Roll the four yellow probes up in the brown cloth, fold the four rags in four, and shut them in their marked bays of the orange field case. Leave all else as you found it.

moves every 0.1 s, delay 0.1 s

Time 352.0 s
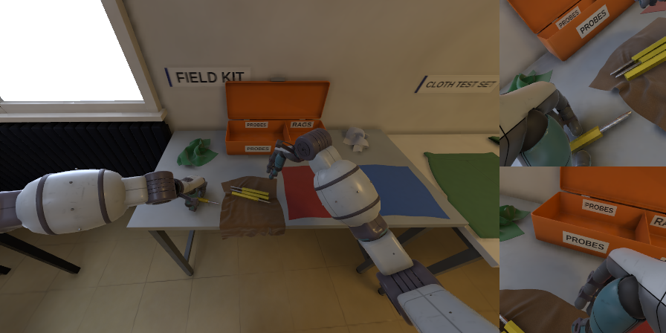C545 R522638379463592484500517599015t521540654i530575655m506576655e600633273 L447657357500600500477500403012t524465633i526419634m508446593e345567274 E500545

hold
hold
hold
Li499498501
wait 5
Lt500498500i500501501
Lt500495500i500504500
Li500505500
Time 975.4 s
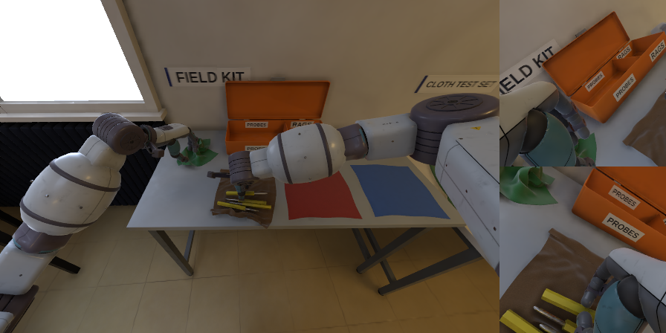C545 R492649359498599486516514598000t524543633i527572636m509556579e597550325 L442611378511597523459526412029t521467653i530417655m506417655e365616260 E500545

R499503500497504500500
R499503500498503500500
R499502500499502501500
hold
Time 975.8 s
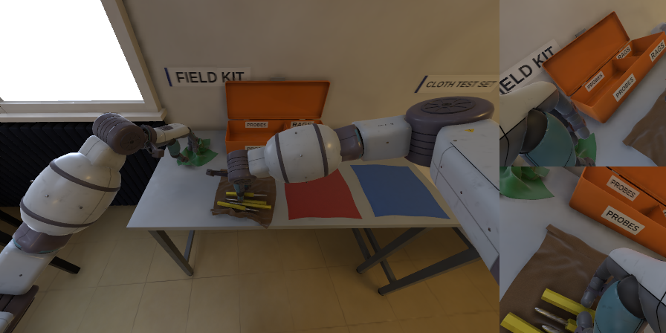C545 R492650359497599483521517596000t524543633i527572636m509556579e596552326 L442611378511597523459526412029t521467653i530417655m506417655e365616260 E500545

R501500500500501500500
hold
R500500500
hold
R500501500
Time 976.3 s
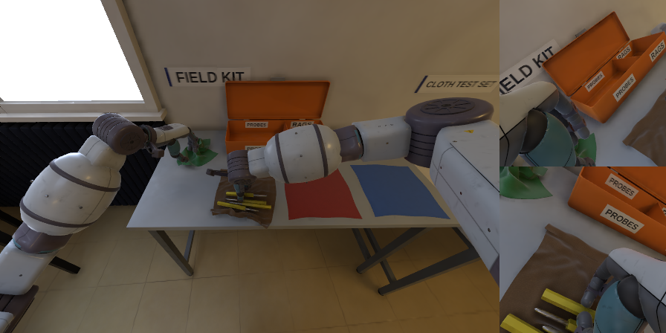C545 R492650359496598483522517596000t524543633i527572636m509556579e596552326 L442611378512597523459526412029t521467653i530417655m506417655e365616260 E500545

R500502500
R500503500
R500503500
R500503500
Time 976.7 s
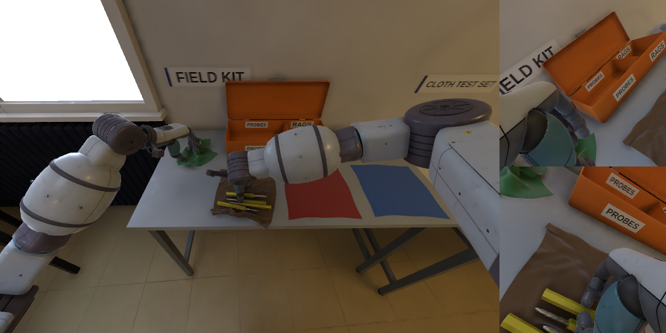C545 R492651359497598483522517596000t524543633i527572636m509556579e596553326 L442611378512597523459526412029t521467653i530417655m506417655e365616260 E500545

R499502500
R499502500
R500502500
R500503500
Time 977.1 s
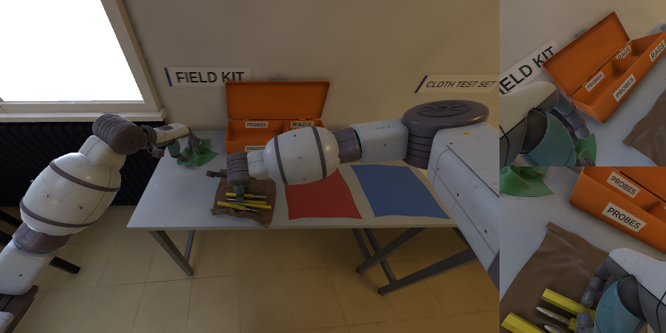C545 R491652359497598483522517596000t524543633i527572636m509556579e595554326 L442611378512597523459526412029t521467653i530417655m506417655e365616260 E500545

R500503500
R500503500
R500500500
hold
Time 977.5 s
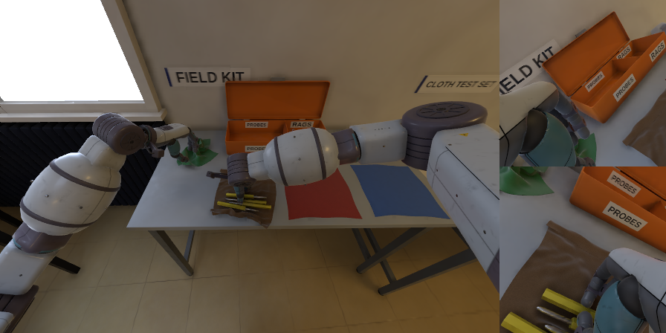C545 R491653359496598483522517596000t524544633i527572636m509556579e595554326 L442611378512597523459526412029t521467653i530417655m506417655e365616260 E500545

hold
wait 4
Rt501503499i501496498
Rt500501500i500499500
R501499500t500499500i500501500
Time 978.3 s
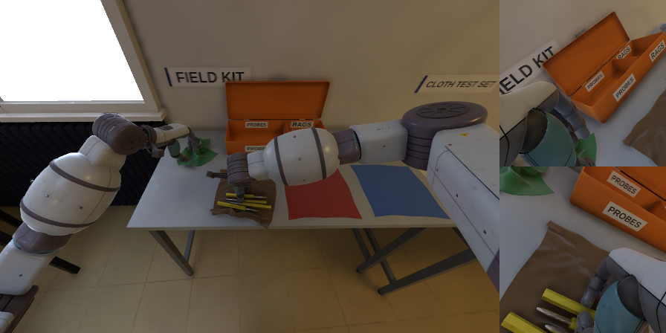C545 R491653359497598483522517596000t524543633i527572636m509556579e595554326 L442611378512597523459526412029t521467653i530417655m506417655e365616260 E500545

R501499500500500501500
Rt500499500i500501500
Rt500498500i500501500
Rt500497500i499503500
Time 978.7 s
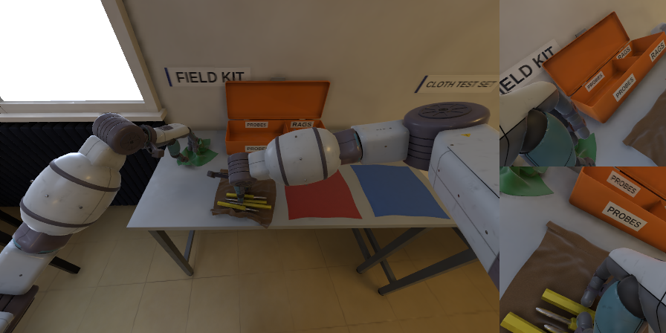C545 R492653359496598483522518596002t524542633i527573636m509556579e596554325 L442611378512597523459526412029t521467653i530417655m506417655e365616260 E500545

Rt500496500i499505500m500499503
Rm500498508
Ri500502499m500498509
R500498500m500499509
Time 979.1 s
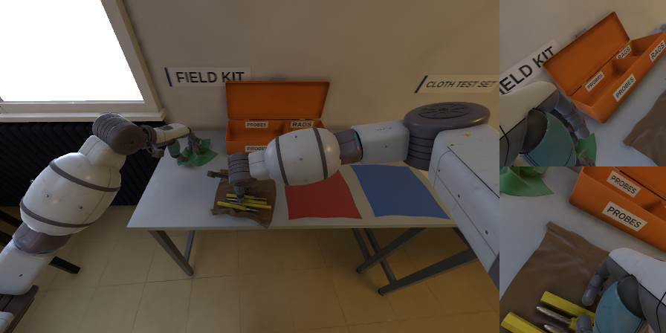C545 R492653359496598483522518596007t524539633i526578636m509554584e596554325 L442611378512597523459526412029t521467653i530417655m506417655e365616260 E500545

R500496500m500500506
R501491499
R503487499t500501500m500501502
R508486497501499499500i500499500
